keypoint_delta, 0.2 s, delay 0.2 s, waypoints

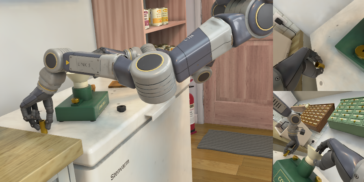R -176 207 1042, -76 57 -30, -53 -82 -21, 24, tips 15 27 124, 23 66 125, 6 66 125, -10 41 63, -22 40 57. L -322 329 859, 0 100 0, 94 0 -35, 15, tips 15 -30 125, 24 -58 126, 7 -60 126, -10 -40 67, -22 -39 60. Base. Camera 1208, -2 27 96, 100 8 0

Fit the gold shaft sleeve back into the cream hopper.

R525465516502504499498496497t500498500i500502500m500502500r500500503l501499502 L500498500486500505514500495t500491498i499502499m500505499r500500497l501500497 B500500500
